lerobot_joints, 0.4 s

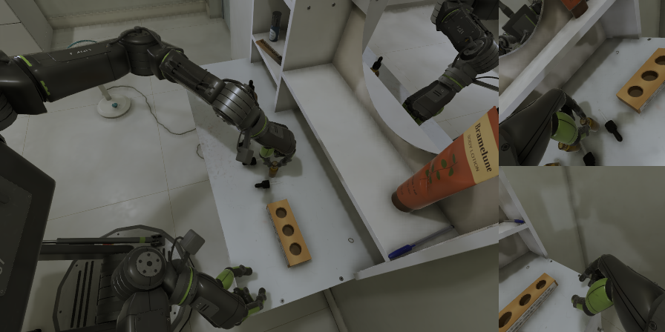R joints 77 33 -100 129 -159 111 -7, 468 -118 56, 65 29 -70, 41 -91 0, 17, tips 15 24 124, 15 69 125, 6 43 74, -10 40 66, -22 39 60. L joints 75 39 -75 96 51 -71 50, 577 147 56, 0 -1 -100, -99 14 0, 3, tips 15 -33 124, 16 -58 125, 7 -43 70, -10 -41 62, -21 -40 56. Torso joints 279. Base. Camera 428 -161 594, 13 50 -86, 98 -19 4
{"right_j1.pos": 77.2, "right_j2.pos": 32.8, "right_j3.pos": -100.2, "right_j4.pos": 128.8, "right_j5.pos": -159.2, "right_j6.pos": 111.0, "right_j7.pos": -7.4, "right_grip.pos": 18, "right_thumb_x.pos": 14.7, "right_thumb_y.pos": 23.8, "right_thumb_z.pos": 124.2, "right_index_x.pos": 15.3, "right_index_y.pos": 68.8, "right_index_z.pos": 125.0, "right_middle_x.pos": 6.4, "right_middle_y.pos": 43.5, "right_middle_z.pos": 74.4, "right_ring_x.pos": -9.9, "right_ring_y.pos": 40.3, "right_ring_z.pos": 66.3, "right_little_x.pos": -21.6, "right_little_y.pos": 39.2, "right_little_z.pos": 60.1, "left_j1.pos": 74.8, "left_j2.pos": 39.3, "left_j3.pos": -75.2, "left_j4.pos": 96.4, "left_j5.pos": 51.1, "left_j6.pos": -70.7, "left_j7.pos": 50.1, "left_grip.pos": 4, "left_thumb_x.pos": 14.8, "left_thumb_y.pos": -32.6, "left_thumb_z.pos": 123.9, "left_index_x.pos": 15.8, "left_index_y.pos": -58.5, "left_index_z.pos": 125.2, "left_middle_x.pos": 6.8, "left_middle_y.pos": -43.5, "left_middle_z.pos": 70.1, "left_ring_x.pos": -9.8, "left_ring_y.pos": -40.6, "left_ring_z.pos": 61.7, "left_little_x.pos": -20.8, "left_little_y.pos": -39.7, "left_little_z.pos": 55.8, "t1.pos": 278.6, "forward.pos": 0.0, "left.pos": 0.0, "turn_left.pos": 0.0}

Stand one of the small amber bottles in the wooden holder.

{"right_j1.pos": 77.2, "right_j2.pos": 32.8, "right_j3.pos": -100.2, "right_j4.pos": 128.9, "right_j5.pos": -159.2, "right_j6.pos": 111.0, "right_j7.pos": -7.4, "right_grip.pos": 18, "right_thumb_x.pos": 14.8, "right_thumb_y.pos": 23.7, "right_thumb_z.pos": 124.2, "right_index_x.pos": 15.1, "right_index_y.pos": 69.1, "right_index_z.pos": 125.0, "right_middle_x.pos": 6.4, "right_middle_y.pos": 43.5, "right_middle_z.pos": 74.4, "right_ring_x.pos": -9.9, "right_ring_y.pos": 40.3, "right_ring_z.pos": 66.4, "right_little_x.pos": -21.4, "right_little_y.pos": 39.2, "right_little_z.pos": 60.1, "left_j1.pos": 77.1, "left_j2.pos": 38.3, "left_j3.pos": -74.0, "left_j4.pos": 96.6, "left_j5.pos": 52.9, "left_j6.pos": -73.7, "left_j7.pos": 49.9, "left_grip.pos": 0, "left_thumb_x.pos": 16.3, "left_thumb_y.pos": -45.7, "left_thumb_z.pos": 120.0, "left_index_x.pos": 17.6, "left_index_y.pos": -46.9, "left_index_z.pos": 121.1, "left_middle_x.pos": 6.8, "left_middle_y.pos": -43.6, "left_middle_z.pos": 65.6, "left_ring_x.pos": -9.7, "left_ring_y.pos": -41.1, "left_ring_z.pos": 57.4, "left_little_x.pos": -20.7, "left_little_y.pos": -39.9, "left_little_z.pos": 52.6, "t1.pos": 278.6, "forward.pos": 0.0, "left.pos": 0.1, "turn_left.pos": 0.0}
